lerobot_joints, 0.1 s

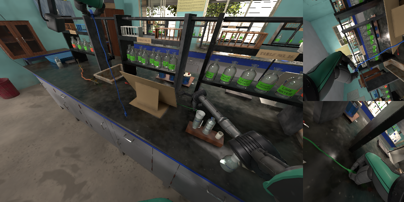R joints 41 29 -24 59 7 -68 47, 612 -424 19, -5 -7 -100, 77 -64 1, 1, tips 15 36 124, 16 57 125, 7 45 63, -10 42 56, -22 41 51. L joints 87 33 -42 101 47 -76 -45, 586 128 572, 88 32 -34, -34 94 0, 1, tips 15 -35 124, 16 -58 125, 7 -45 64, -10 -42 57, -22 -42 52. Torso joints 369. Base. Head -8 38. Camera 96 -12 558, 77 -11 -63, -14 -99 0
{"right_j1.pos": 40.9, "right_j2.pos": 29.5, "right_j3.pos": -24.1, "right_j4.pos": 59.4, "right_j5.pos": 7.2, "right_j6.pos": -67.9, "right_j7.pos": 46.8, "right_grip.pos": 1, "right_thumb_x.pos": 14.7, "right_thumb_y.pos": 35.6, "right_thumb_z.pos": 124.0, "right_index_x.pos": 16.5, "right_index_y.pos": 57.3, "right_index_z.pos": 125.3, "right_middle_x.pos": 6.5, "right_middle_y.pos": 45.1, "right_middle_z.pos": 63.2, "right_ring_x.pos": -9.7, "right_ring_y.pos": 41.9, "right_ring_z.pos": 56.0, "right_little_x.pos": -21.9, "right_little_y.pos": 41.2, "right_little_z.pos": 51.2, "left_j1.pos": 87.0, "left_j2.pos": 33.5, "left_j3.pos": -41.6, "left_j4.pos": 100.9, "left_j5.pos": 47.3, "left_j6.pos": -76.1, "left_j7.pos": -44.5, "left_grip.pos": 1, "left_thumb_x.pos": 15.3, "left_thumb_y.pos": -34.9, "left_thumb_z.pos": 124.0, "left_index_x.pos": 15.9, "left_index_y.pos": -57.5, "left_index_z.pos": 125.4, "left_middle_x.pos": 6.8, "left_middle_y.pos": -45.1, "left_middle_z.pos": 63.9, "left_ring_x.pos": -9.9, "left_ring_y.pos": -42.2, "left_ring_z.pos": 57.2, "left_little_x.pos": -21.8, "left_little_y.pos": -41.6, "left_little_z.pos": 51.8, "t1.pos": 368.9, "forward.pos": 0.0, "left.pos": 0.0, "turn_left.pos": 0.0, "pan.pos": -8.0, "tilt.pos": 37.9}

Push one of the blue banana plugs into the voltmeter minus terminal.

{"right_j1.pos": 41.3, "right_j2.pos": 30.9, "right_j3.pos": -23.1, "right_j4.pos": 63.9, "right_j5.pos": 8.3, "right_j6.pos": -72.5, "right_j7.pos": 45.6, "right_grip.pos": 0, "right_thumb_x.pos": 16.6, "right_thumb_y.pos": 51.3, "right_thumb_z.pos": 119.1, "right_index_x.pos": 18.4, "right_index_y.pos": 42.3, "right_index_z.pos": 120.3, "right_middle_x.pos": 6.5, "right_middle_y.pos": 45.1, "right_middle_z.pos": 63.0, "right_ring_x.pos": -10.3, "right_ring_y.pos": 42.8, "right_ring_z.pos": 55.7, "right_little_x.pos": -21.5, "right_little_y.pos": 41.0, "right_little_z.pos": 51.6, "left_j1.pos": 87.0, "left_j2.pos": 33.5, "left_j3.pos": -41.6, "left_j4.pos": 100.9, "left_j5.pos": 47.3, "left_j6.pos": -76.2, "left_j7.pos": -44.5, "left_grip.pos": 0, "left_thumb_x.pos": 16.1, "left_thumb_y.pos": -42.2, "left_thumb_z.pos": 122.0, "left_index_x.pos": 17.0, "left_index_y.pos": -50.8, "left_index_z.pos": 123.2, "left_middle_x.pos": 6.6, "left_middle_y.pos": -45.1, "left_middle_z.pos": 63.3, "left_ring_x.pos": -10.0, "left_ring_y.pos": -42.2, "left_ring_z.pos": 57.2, "left_little_x.pos": -21.3, "left_little_y.pos": -41.3, "left_little_z.pos": 51.3, "t1.pos": 369.0, "forward.pos": 0.0, "left.pos": -0.1, "turn_left.pos": 0.0, "pan.pos": -7.9, "tilt.pos": 37.9}
